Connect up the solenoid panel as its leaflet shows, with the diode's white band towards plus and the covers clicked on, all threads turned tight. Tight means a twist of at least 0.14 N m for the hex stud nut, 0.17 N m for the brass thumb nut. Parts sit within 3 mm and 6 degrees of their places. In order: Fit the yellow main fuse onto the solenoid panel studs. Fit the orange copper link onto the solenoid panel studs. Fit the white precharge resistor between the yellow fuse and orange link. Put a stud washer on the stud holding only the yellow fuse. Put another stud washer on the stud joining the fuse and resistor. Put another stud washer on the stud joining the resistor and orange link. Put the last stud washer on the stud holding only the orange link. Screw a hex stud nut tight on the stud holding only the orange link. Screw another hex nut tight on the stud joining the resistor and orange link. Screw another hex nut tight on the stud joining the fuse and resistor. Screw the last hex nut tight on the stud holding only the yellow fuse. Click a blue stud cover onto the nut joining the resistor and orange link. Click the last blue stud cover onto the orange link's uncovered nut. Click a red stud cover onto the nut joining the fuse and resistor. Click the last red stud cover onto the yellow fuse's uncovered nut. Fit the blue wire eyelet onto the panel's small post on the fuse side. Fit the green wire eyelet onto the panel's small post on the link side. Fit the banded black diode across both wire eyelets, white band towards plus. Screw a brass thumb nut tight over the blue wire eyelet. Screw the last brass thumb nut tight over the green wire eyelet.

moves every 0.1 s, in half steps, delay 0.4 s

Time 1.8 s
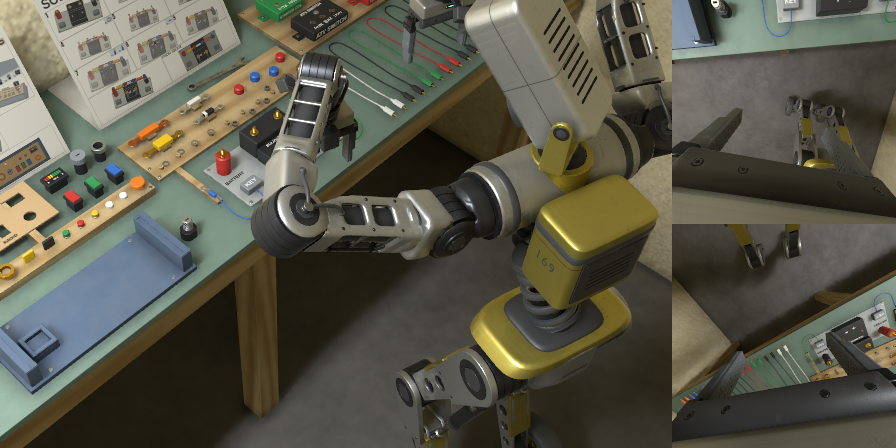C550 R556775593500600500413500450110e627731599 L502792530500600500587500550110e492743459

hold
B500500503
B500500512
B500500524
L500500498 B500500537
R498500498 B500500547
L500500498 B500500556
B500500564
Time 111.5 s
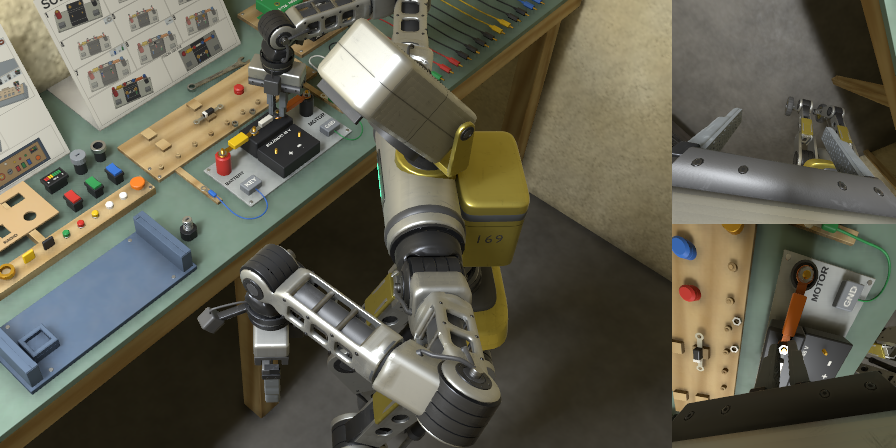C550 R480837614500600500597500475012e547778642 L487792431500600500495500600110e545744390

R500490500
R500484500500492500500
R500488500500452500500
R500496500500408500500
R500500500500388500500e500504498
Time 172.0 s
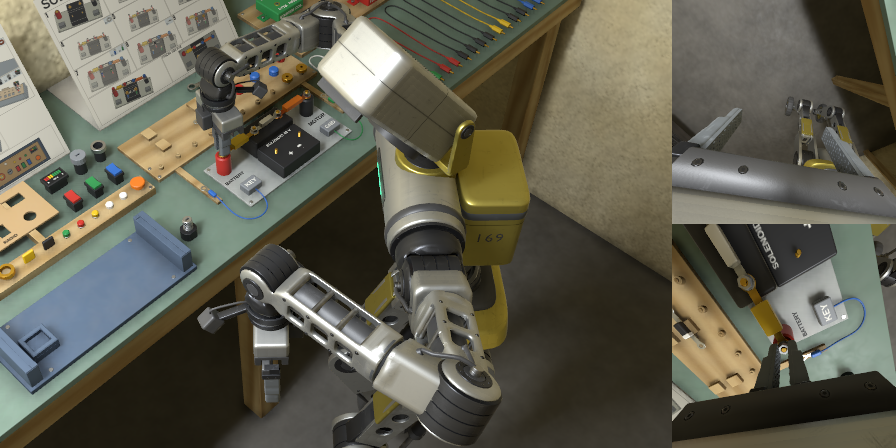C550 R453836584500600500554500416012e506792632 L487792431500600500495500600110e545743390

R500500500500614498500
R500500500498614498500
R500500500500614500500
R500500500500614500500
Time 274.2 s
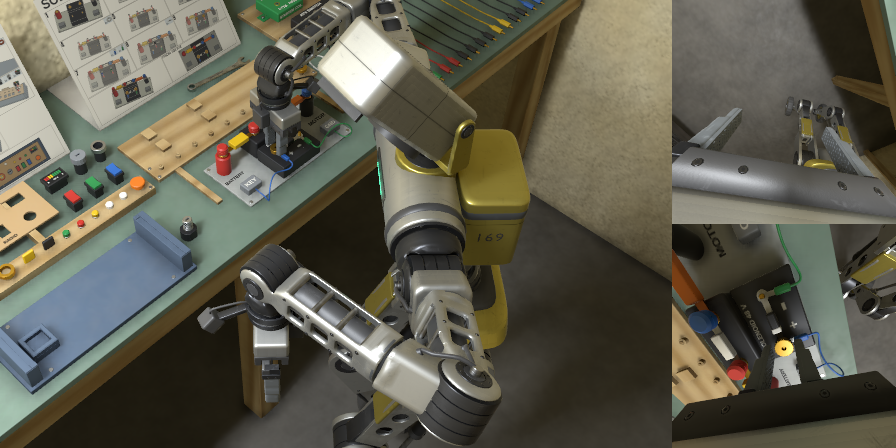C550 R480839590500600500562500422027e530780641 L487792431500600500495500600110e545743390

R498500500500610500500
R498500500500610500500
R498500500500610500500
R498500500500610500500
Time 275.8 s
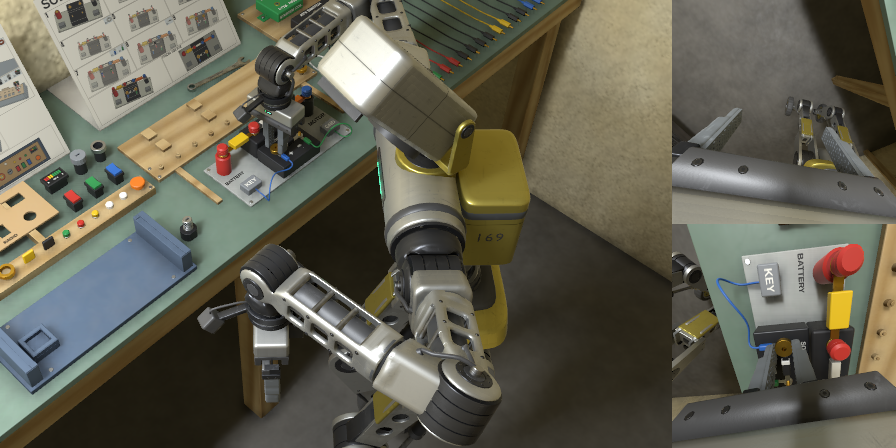C550 R480839590500600500424500565022e531779642 L487792431500600500495500600110e545743390

R500502500500606500500
R500500500500586500500
R500500500500560500500
R500500500500532500500
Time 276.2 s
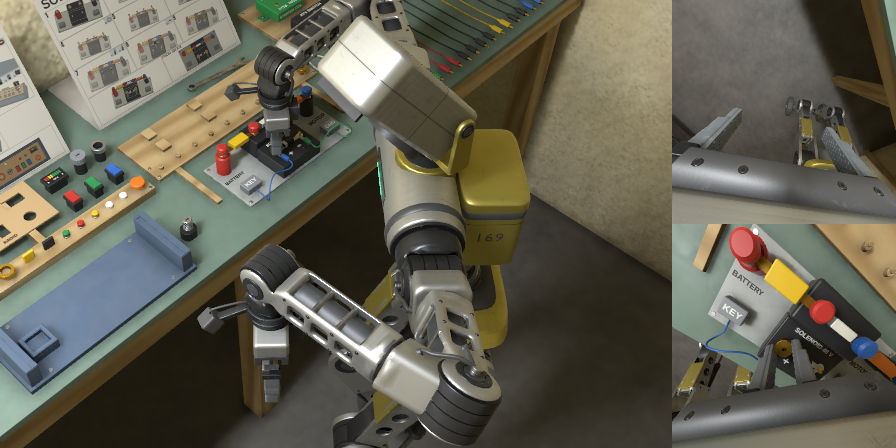C550 R480839590500600500497500600022e530779641 L487792431500600500495500600110e545743390

hold
hold
R500500500500548500500
R500500500500590500500
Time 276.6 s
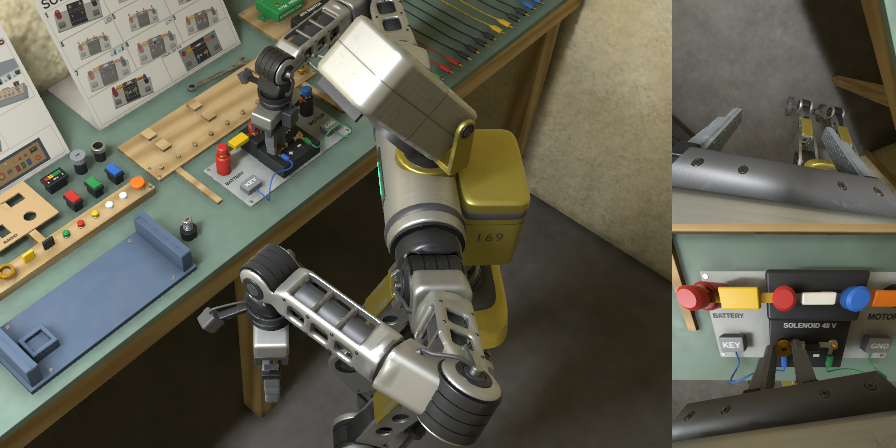C550 R480839590500600500551500586022e531779641 L487792431500600500495500600110e545743390

R500500500500566500500
hold
R500500500500504500500
hold
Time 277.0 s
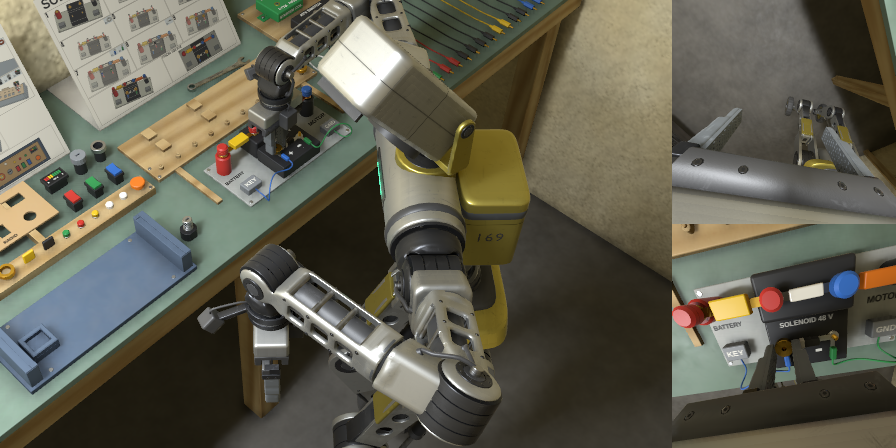C550 R480839590500600500572500570022e531779641 L487792431500600500495500600110e545743390

R500500500500504500500
R500500500500522500500
R500500500500538500500
R500500500500528500500
hold
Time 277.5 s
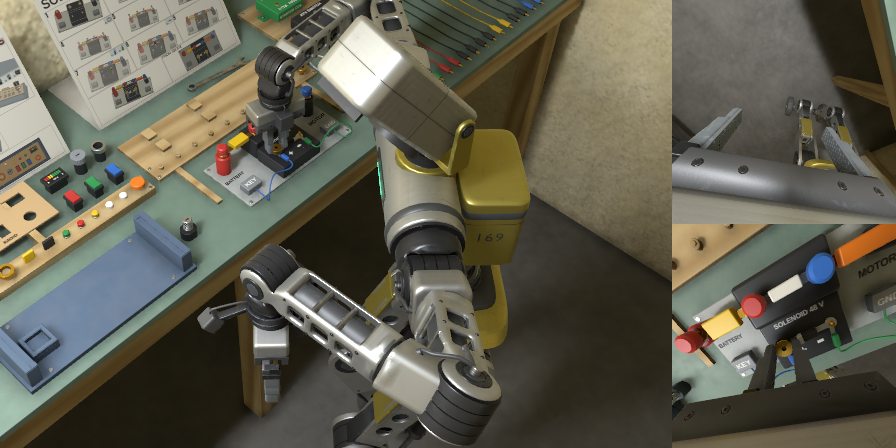C550 R480839590500600500583500555022e531779641 L487792431500600500495500600110e545743390

hold
R500500500500502500510
hold
hold
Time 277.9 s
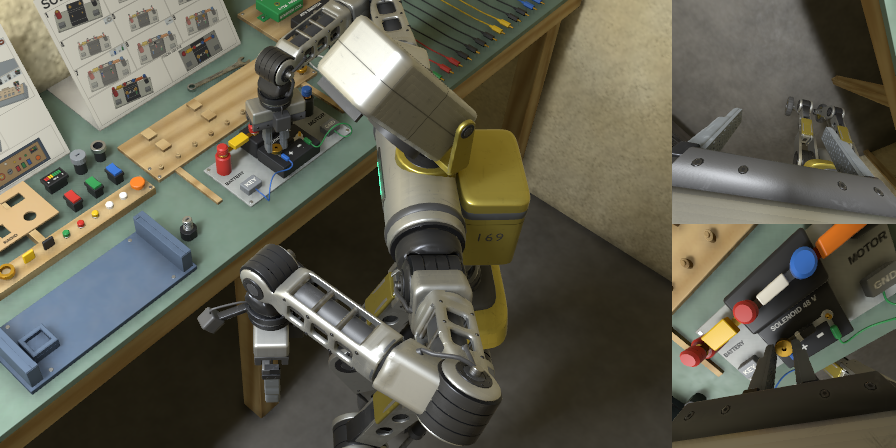C550 R480839590500600500592500539022e531779641 L487792431500600500495500600110e545743390

hold
hold
R500490500
R501476504500496500500
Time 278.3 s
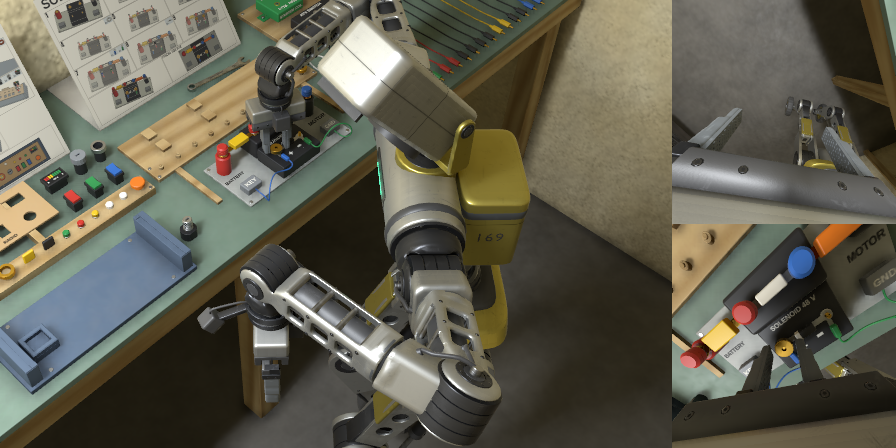C550 R480839590500600500592500538032e530779641 L487792431500600500495500600110e545743390

R505466532500468500500e529432502
R509462559500438500500e554392498
R512470577500420500500
R513484583498414500500
R513494585500412500500
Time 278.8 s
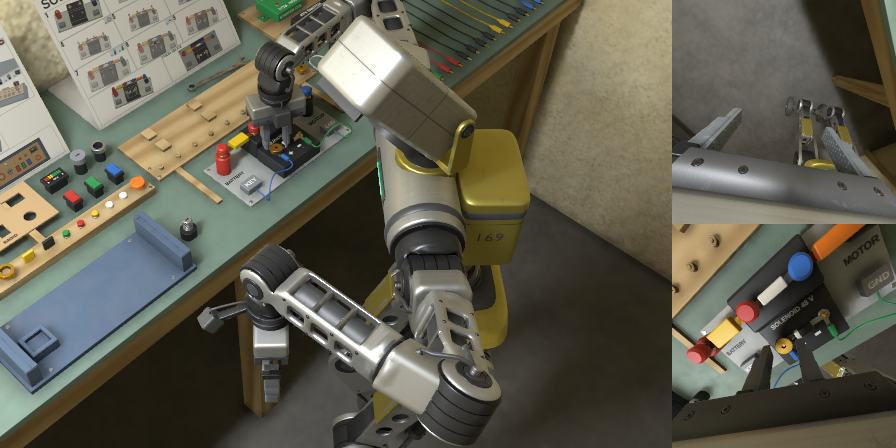C550 R481836591500600500591500542032e531778642 L487792431500600500495500600110e545743390

R513498585500410500500
R513500587500408500500
R514500589500406500500
R516502589502406500500
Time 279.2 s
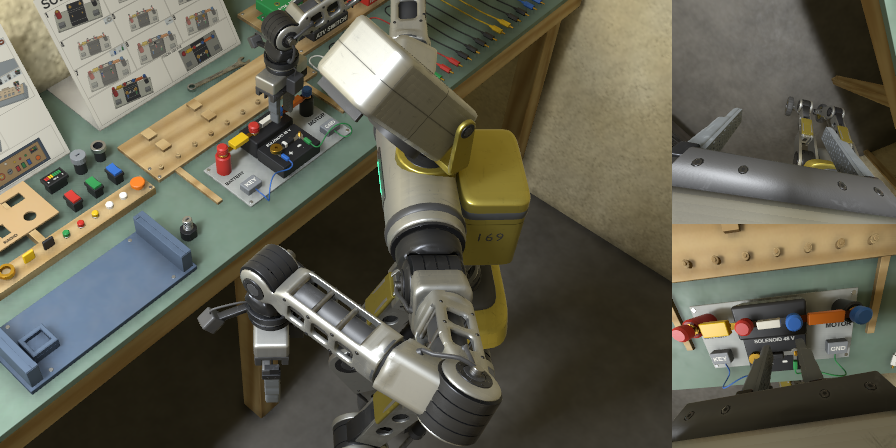C550 R483831608500600500551500586032e543756639 L487792431500600500495500600110e545743390

R516504589502406502500
R513512587500406502500
R513528587500406500500
R513540585502408500500
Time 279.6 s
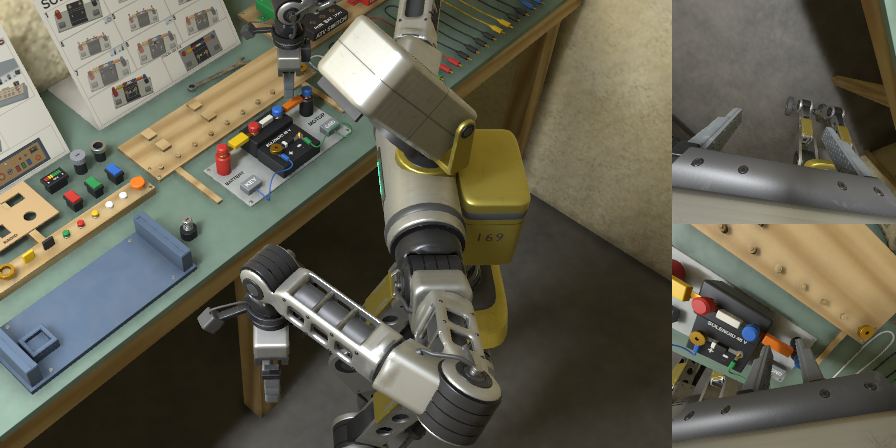C550 R486831627500600499485501599032e552749636 L487792431500600500495500600110e545743390

R513542583502412500500
R511538571502422500500
R508530553502442500500
R505518534500462500500
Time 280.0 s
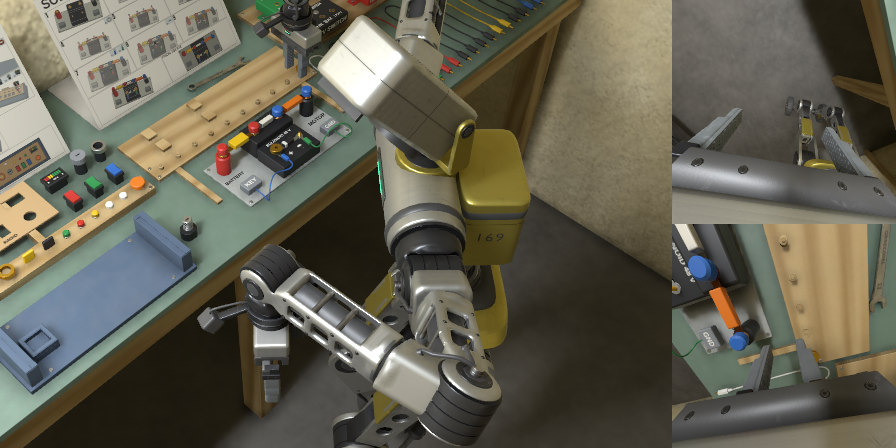C550 R489835647500600499425501566032e555750636 L487792431500600500495500600110e545743390

R502506516
hold
hold
hold
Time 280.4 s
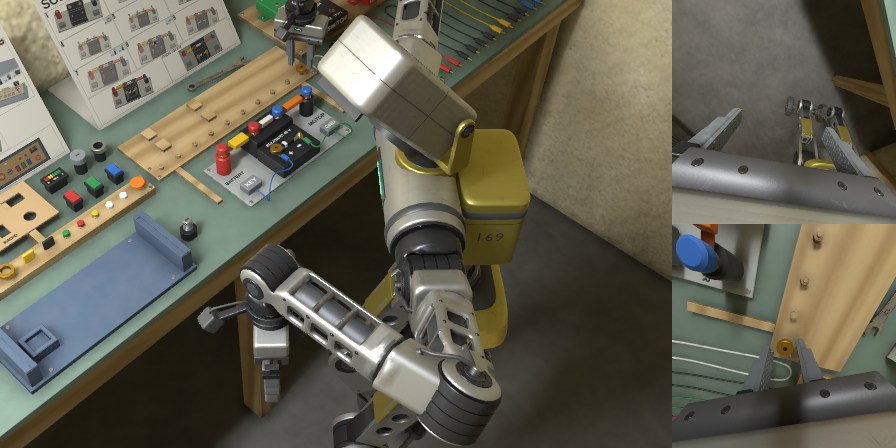C550 R491842661500600500402500521032e553756638 L487792431500600500495500600110e545743390

hold
R502512500
R502520498
R500516498
hold
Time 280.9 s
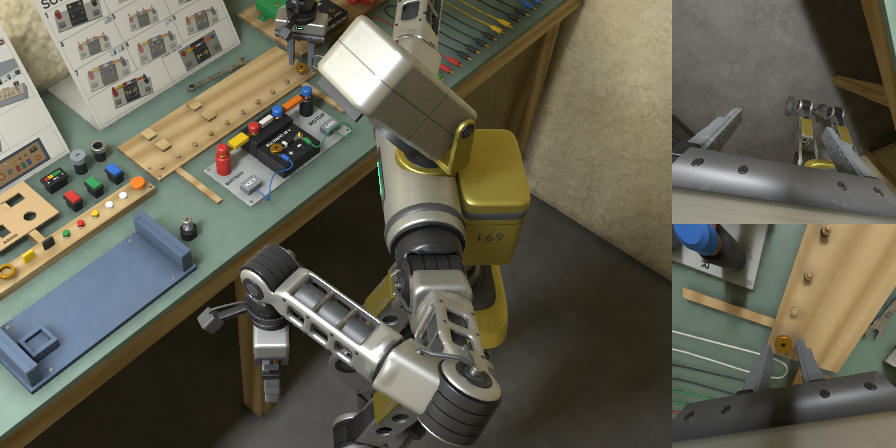C550 R492843662500600499401500517032e552756639 L487792431500600500495500600110e545743390

hold
hold
R502500500500498500468
hold
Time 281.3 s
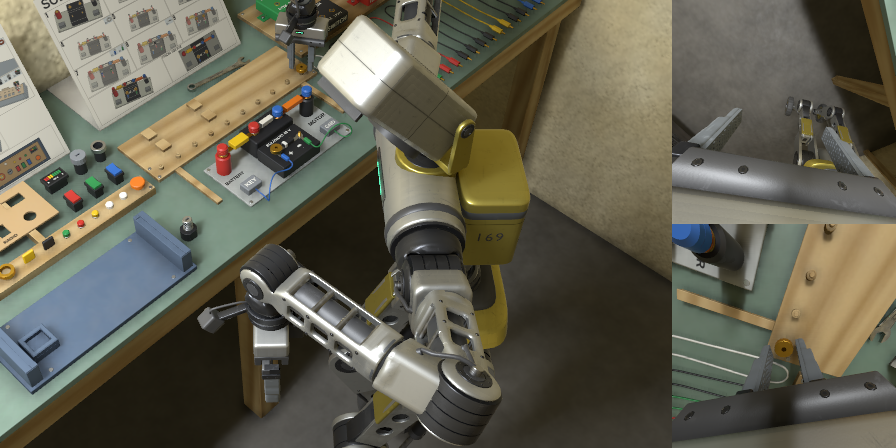C550 R492846661500600499401500517032e551757639 L487792431500600500495500600110e545743390

hold
hold
hold
hold
hold
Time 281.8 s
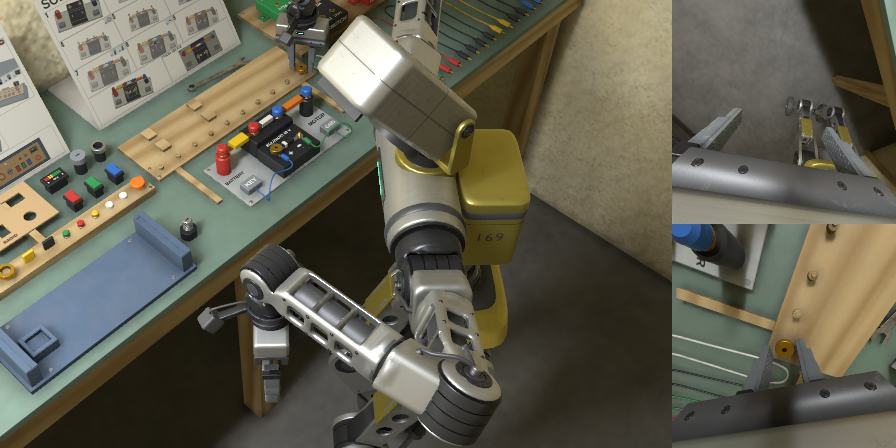C550 R492846661500600499401500516032e551757639 L487792431500600500495500600110e545743390

hold
R500488502
R500470502e514496496
R499454480500482502500e523490492
R499446443500446500500
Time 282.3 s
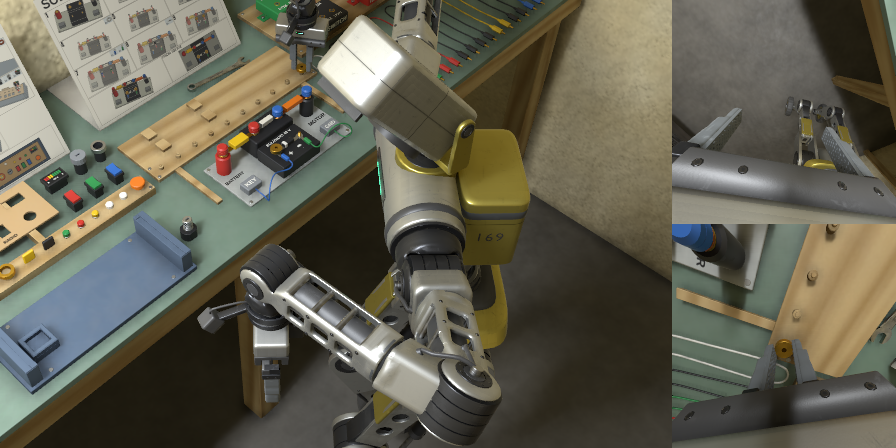C550 R492846661500600499401500516023e551757639 L487792431500600500495500600110e545743390

R500446419502418500500
R500450409500408500500
R501460403498404500500
R501478399498398500500
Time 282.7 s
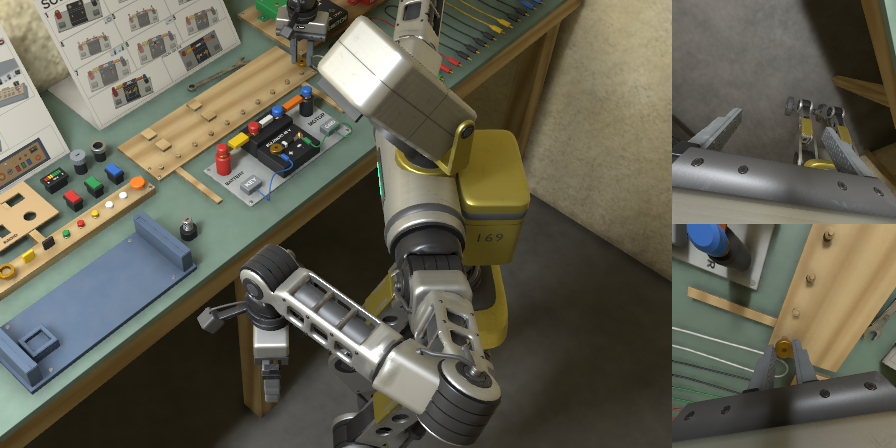C550 R492840660500600500401500511023e554756638 L487792431500600500495500600110e545743390

R500492395500394498500
R500498393500394498500
R500506395498394500500e484524513
R501518399498398500500
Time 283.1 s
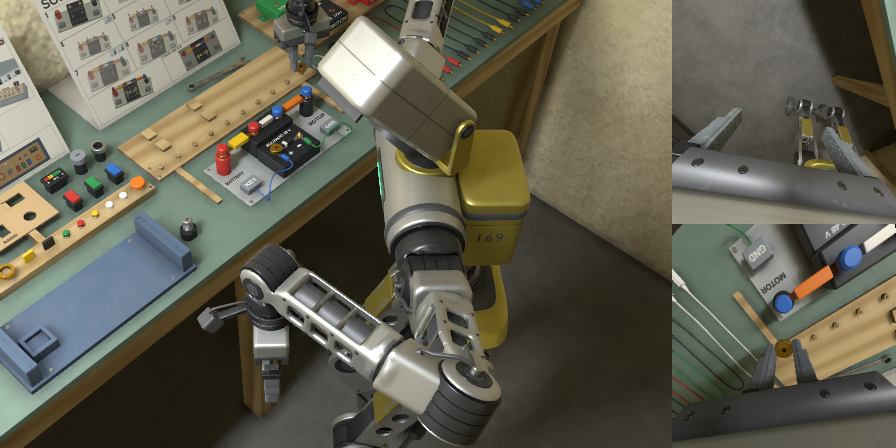C550 R492829641500600500416500446023e560751635 L487792431500600500495500600110e545743390

R501526415500414500500
R501528437500436500500
R500522462498462500500
R502510486498486500500
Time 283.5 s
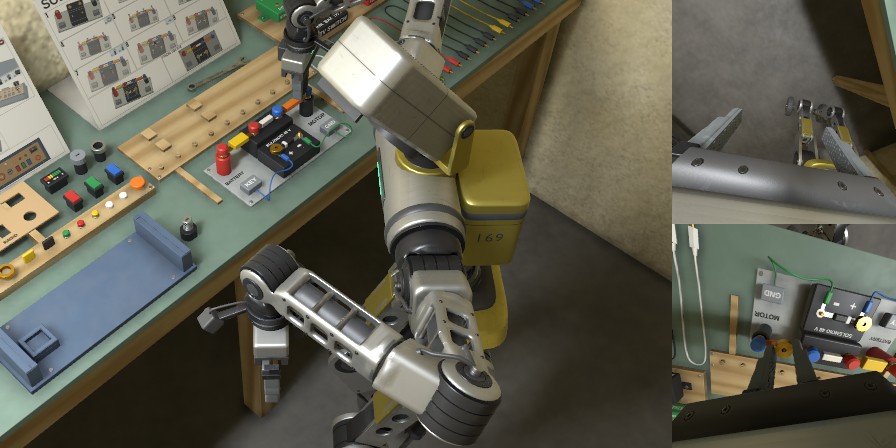C550 R492829617500600500481500402023e559754636 L487792431500600500495500600110e545743390

R502502498500498500500
hold
hold
R500506502
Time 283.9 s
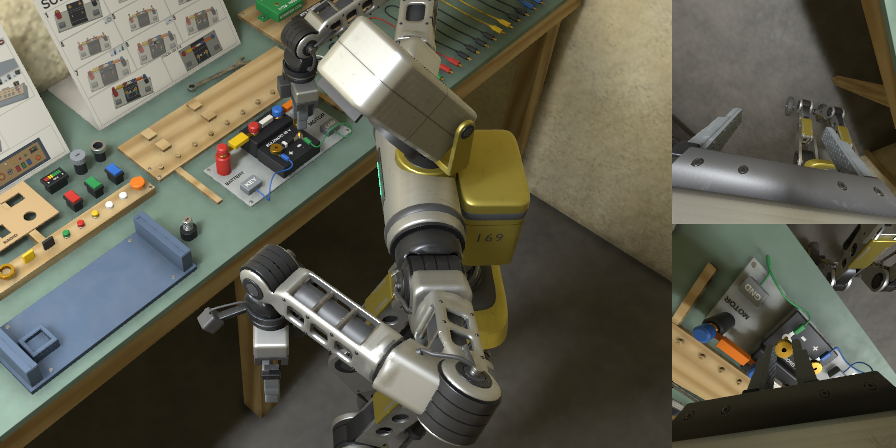C550 R492834603500600500531500405023e551759639 L487792431500600500495500600110e545743390

R500514502
R500516500
R498514500
R500512500
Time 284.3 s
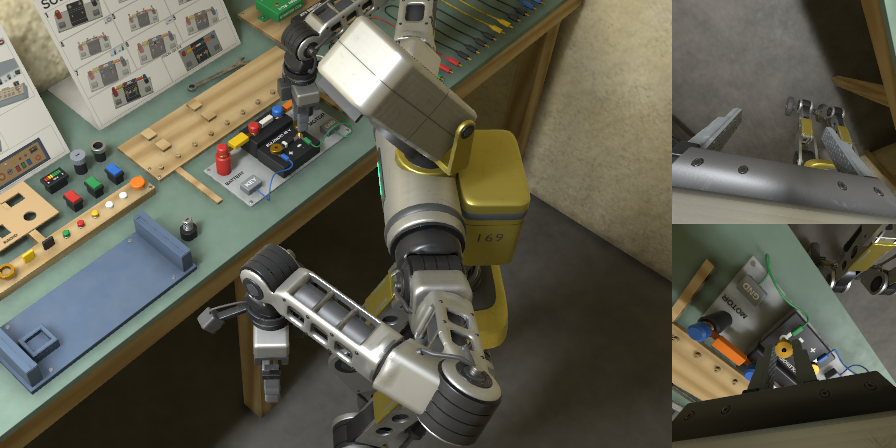C550 R492834603500600500532500405023e551759639 L487792431500600500495500600110e545743390

R500512500
hold
hold
R500502500500546500500
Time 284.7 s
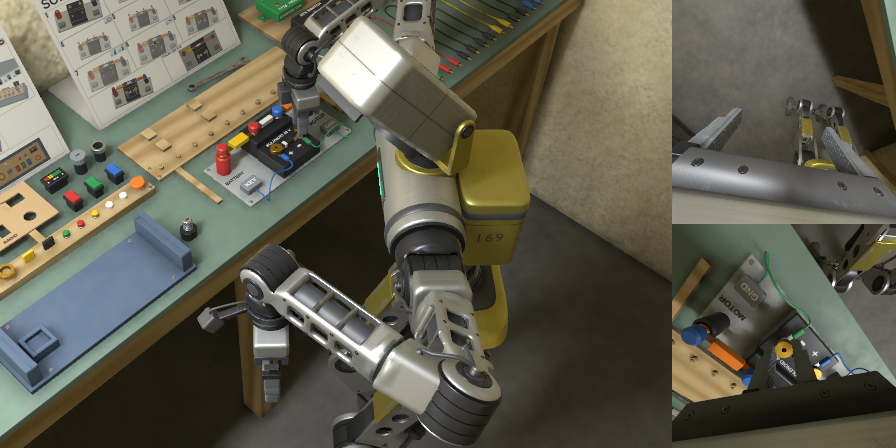C550 R492838603500600500532500405023e550760640 L487792431500600500495500600110e545743390

R500502500500592500500
R500502500500610500500
R500502500500612500500
R498502500500612500500e503508504
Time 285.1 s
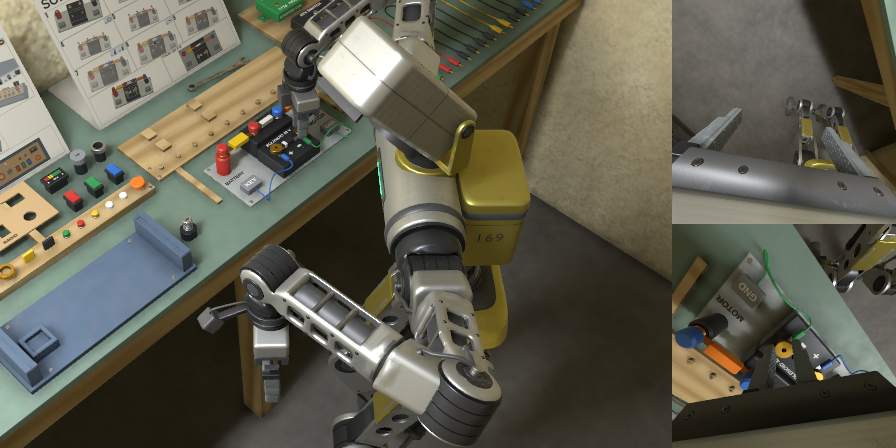C550 R492839603500600500532500405023e550760640 L487792431500600500495500600110e545743390

R498502500500612500500
R498502500500612500500
R500502500498610500500
R500502500498610500500
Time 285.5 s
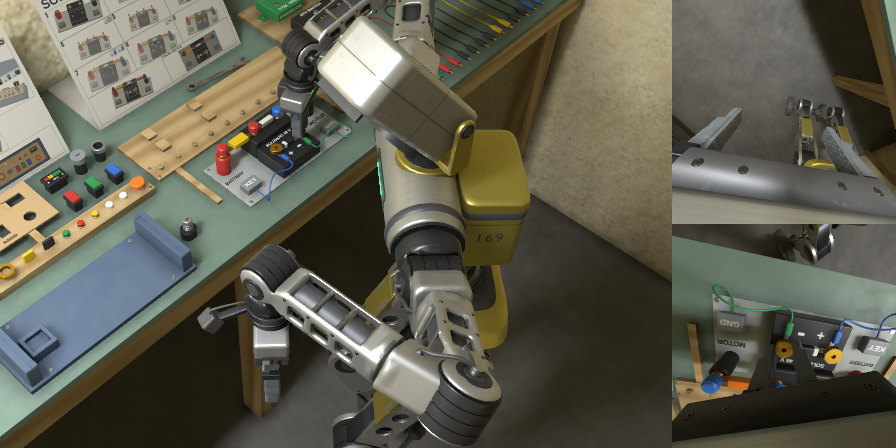C550 R492839603500600500458500409023e549759640 L487792431500600500495500600110e545743390

R500502500500612500500
R500502500500612500500
R500502500498610500500
R500502500498610500500e502508500
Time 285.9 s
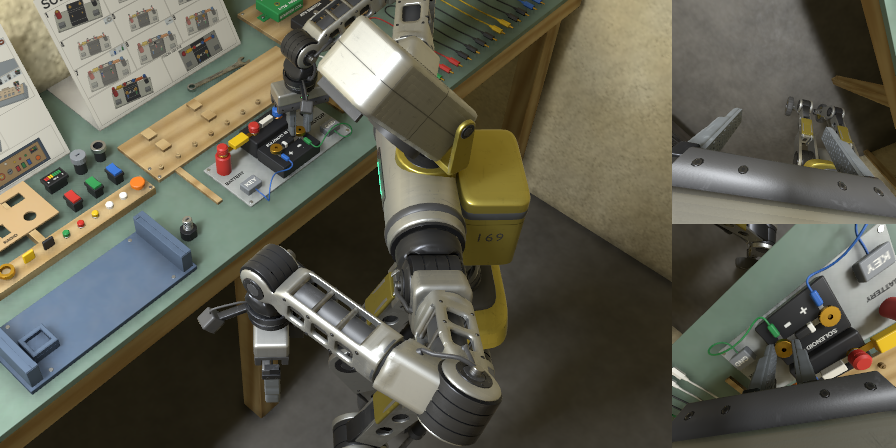C550 R492839603500600500404500470022e549760640 L487792431500600500495500600110e545743390

R500502500500610500500
R500502500500612500500
R500502500500612498500
R500502500500610498500
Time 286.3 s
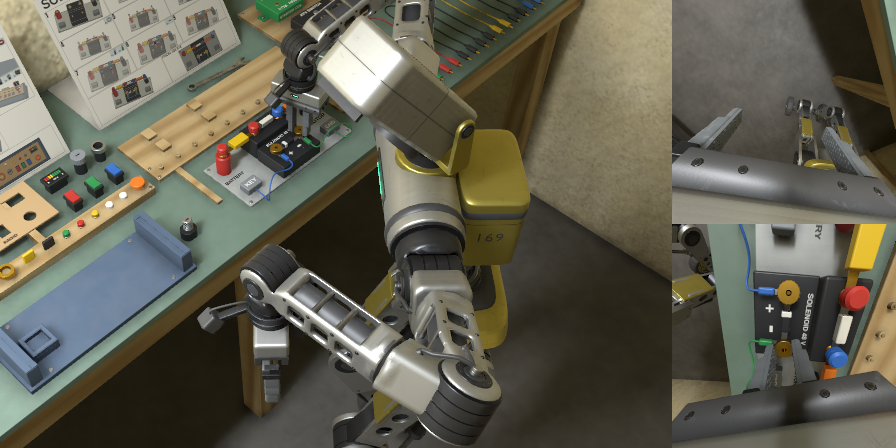C550 R492839603500600500414500551022e549760640 L487792431500600500495500600110e545743390

R500502500500610500500
R500502500500610500500
R500502500500610500500
R500502500500612500500e502504502
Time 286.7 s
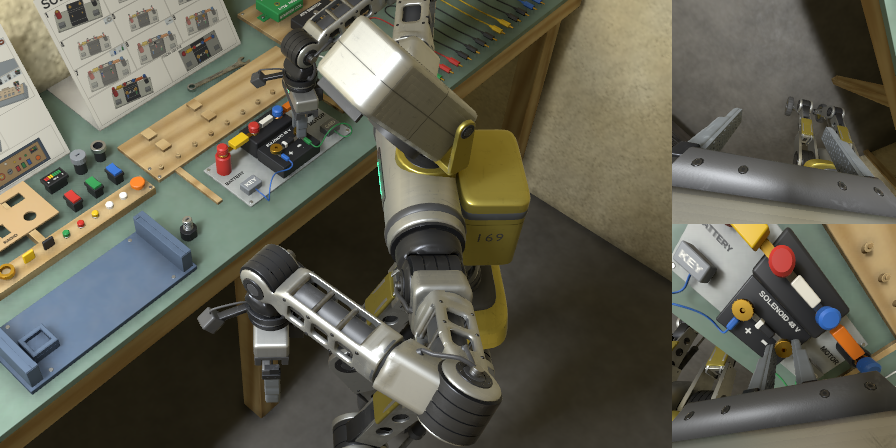C550 R492839603500600500481500598022e549761640 L487792431500600500495500600110e545743390

R500502500500604500500
R500502500500564500500
R500502500500522500500
hold
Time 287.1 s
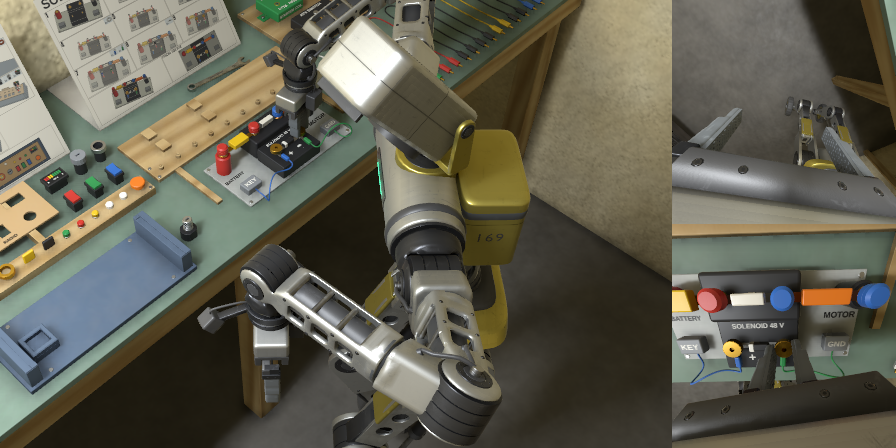C550 R492839603500600500560500580022e549761640 L487792431500600500495500600110e545743390

hold
R500500500500496500510
R500496500500486500507
R500494500500448500500
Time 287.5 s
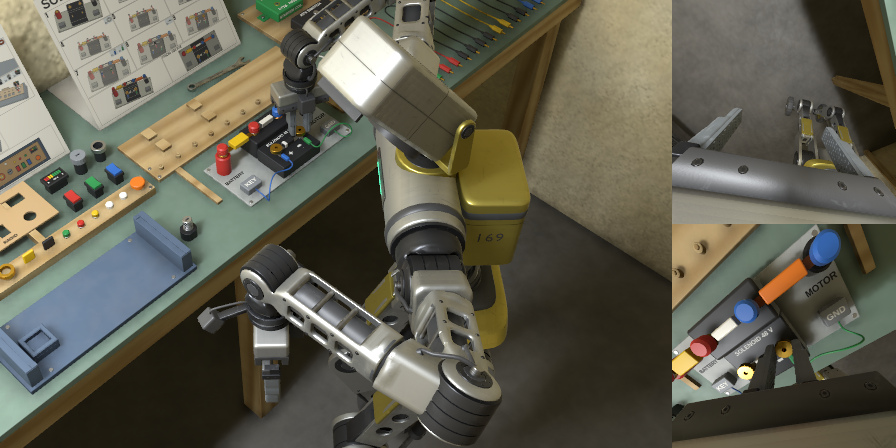C550 R492839603500600500591500542022e549761640 L487792431500600500495500600110e545743390

R500492500500408500500
R500492500500390500500
R502498500500388500500e502504500
R500500500500388500500
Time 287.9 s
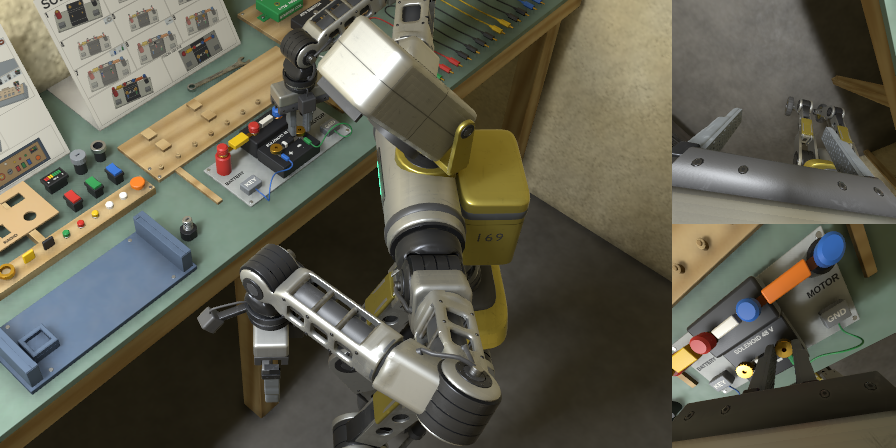C550 R492839603500600500587500550022e549761640 L487792431500600500495500600110e545743390

R500500500500388500500
R500500500500388500500
R500500500500388500500
R500500500500388500500
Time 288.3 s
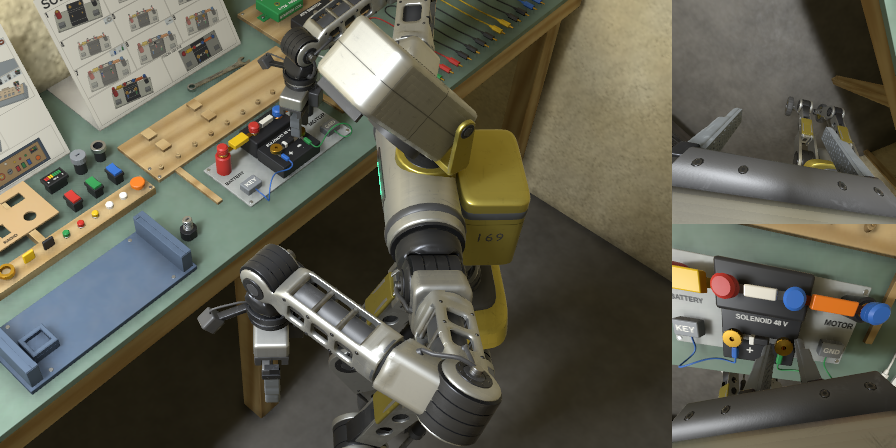C550 R492838603500600500523500597029e550761640 L487792431500600500495500600110e545743390

R500500500500388500500
R500500500500386500500e500504500
R500500500500386500500
R500500500500388500500
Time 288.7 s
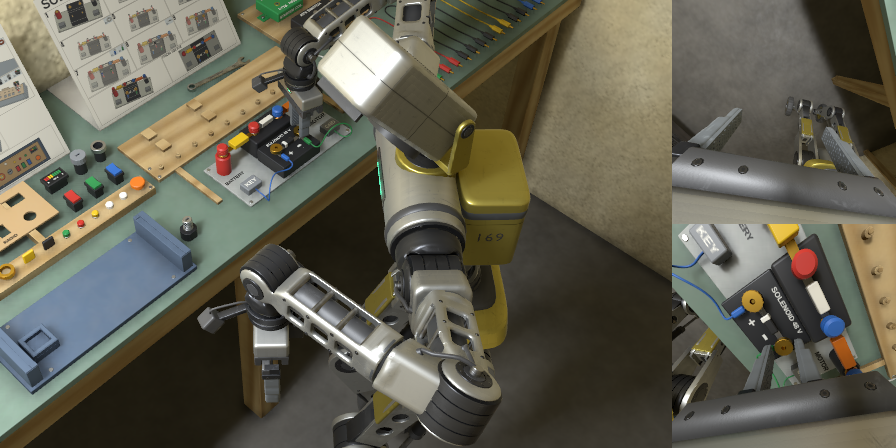C550 R492838603500600500434500575029e550760640 L487792431500600500495500600110e545743390

R500500500500388500500
R500500500500388500500
R500500500500388500500
R500500500500388500500e502506502
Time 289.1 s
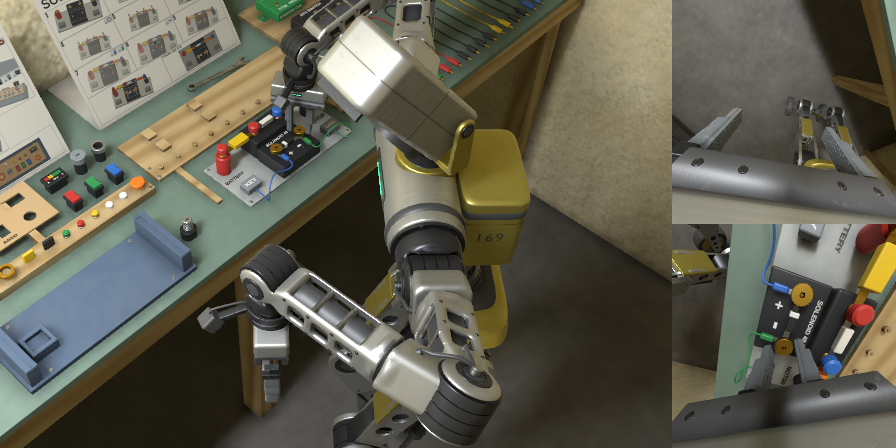C550 R492838603500600500400500510029e550761640 L487792431500600500495500600110e545743390

R500500500500388500500
R500500500500388500500
R500502500500388500500
R500504500500388500500
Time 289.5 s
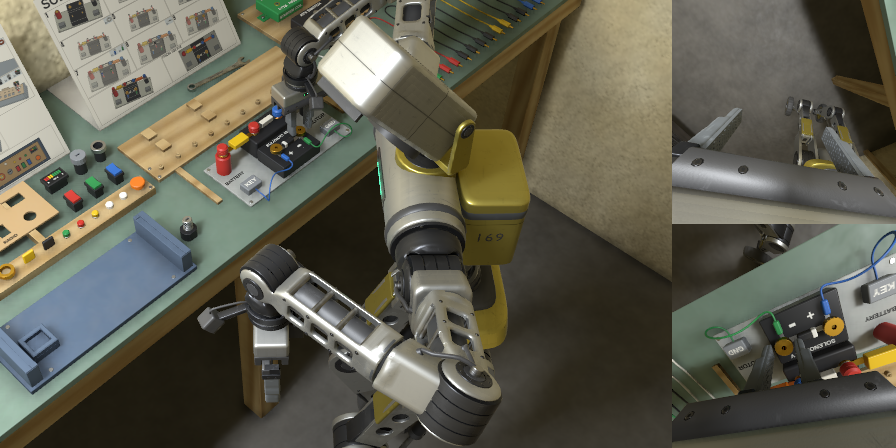C550 R492838603500600500427500432029e550760640 L487792431500600500495500600110e545743390

R500506500500394500500
R500504500500434500500
R500500500500478500500
hold
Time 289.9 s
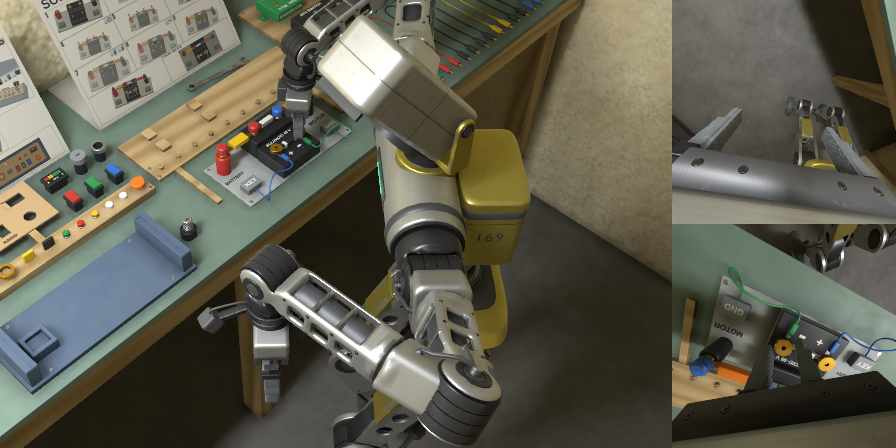C550 R492838603500600500503500400029e550760640 L487792431500600500495500600110e545743390

R500500500
R500500500500500500471
R500500500500502500500
R500500500500514500500
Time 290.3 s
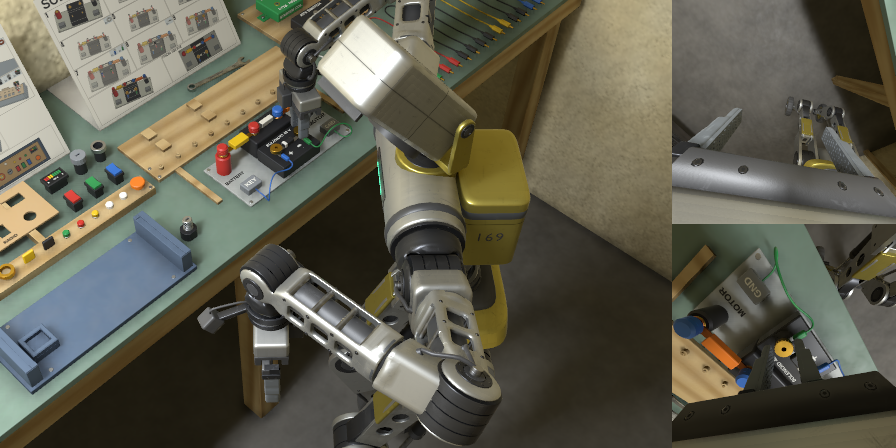C550 R492839603500600500542500409029e549760640 L487792431500600500495500600110e545743390

R500500500500552500500
R500500500500592500500e504506501
R500500500500608500500
R500500500500612500500
R500500500500612500500
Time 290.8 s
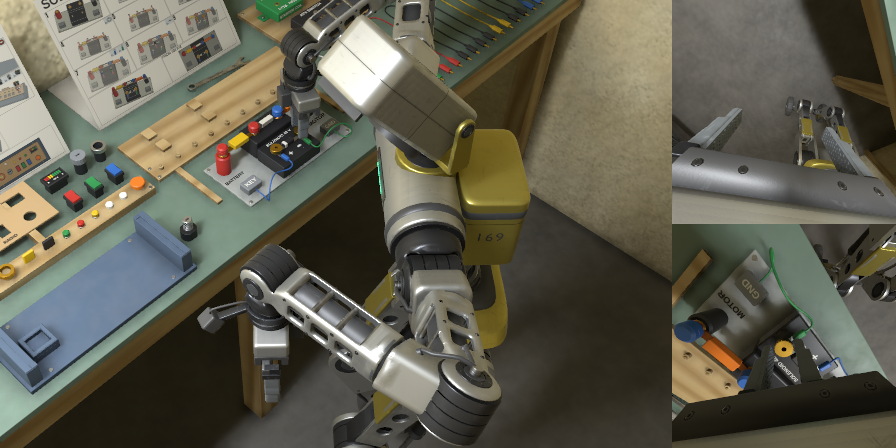C550 R492839603500600500533500405029e549760640 L487792431500600500495500600110e545743390

R500500500500612500500
R500500500500614500500
R500500500500614500500
R500500500500612500500
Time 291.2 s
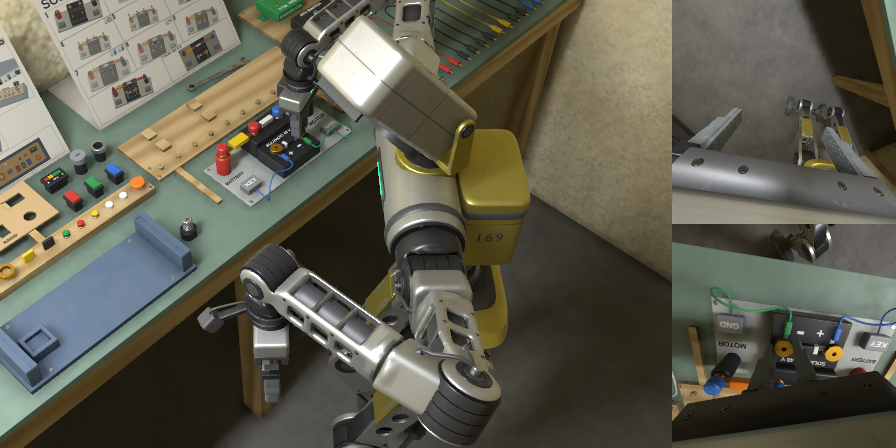C550 R492839603500600500454500411024e550761640 L487792431500600500495500600110e545743390

R500500500500612500500e502506502
R500500500498612500500
R500500500498612500500
R500500500500612498500
